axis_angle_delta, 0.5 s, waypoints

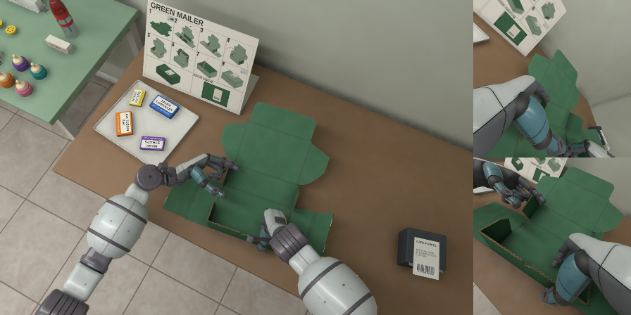R 610 -78 28, -28 17 -94, 95 18 -25, 36, tips 21 16 153, 22 89 153, 8 54 91. L 722 86 98, -6 -98 -16, -95 1 30, 66, tips 21 0 153, 22 -119 154, 9 -54 93. Base. Camera 340 -93 1260, 37 14 -92, 37 -93 0

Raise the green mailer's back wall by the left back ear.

right position: -0.7 -0.2 -1.9; rotation: -0.25 0.97 -0.01 3.4; gripper: 3.4; thumb: 0.0 0.6 0.0; index: -0.1 0.6 0.2; middle: 0.0 0.0 0.0
left position: -5.6 -0.4 -0.6; rotation: -0.20 -0.98 0.06 9.3; gripper: 6.2; thumb: 0.0 0.0 0.0; index: 0.0 0.8 0.1; middle: 0.0 0.0 0.0
